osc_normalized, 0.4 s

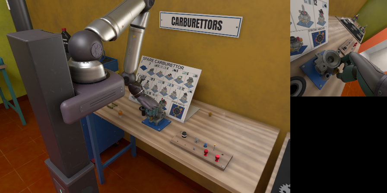R 341 -55 66, 0 0 -100, 26 -97 0, 0, tips 5 37 124, 26 54 126, 7 45 70, -10 42 62, -21 41 55. Base. Camera -316 -592 657, 66 58 -48, 65 -76 -2

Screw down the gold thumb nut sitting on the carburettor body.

[0.000, 0.000, 0.000, 0.000, 0.000, 0.000, 1.00, 0.023, -0.002, -0.007, -0.013, 0.003, -0.004, 0.000, 0.000, 0.000, 0.000, 0.000, 0.000, 0.000, 0.000, 0.000, 0.000, 0.000, 0.000]
